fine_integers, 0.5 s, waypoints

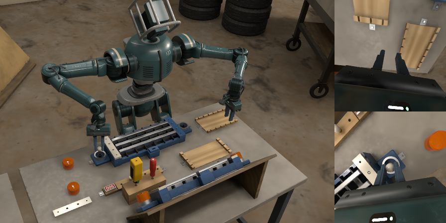R 316 -430 78, 31 -15 -94, -43 -90 0, 21. L 459 263 132, 0 0 -100, -99 10 0, 30. Base. Camera 1508 -859 1296, -65 44 -61, 52 85 7
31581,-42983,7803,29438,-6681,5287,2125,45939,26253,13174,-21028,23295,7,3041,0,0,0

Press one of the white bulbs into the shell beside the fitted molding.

31649,-43026,7423,29443,-6686,5279,6,45954,26257,13183,-21022,23293,8,3041,3,-24,-2
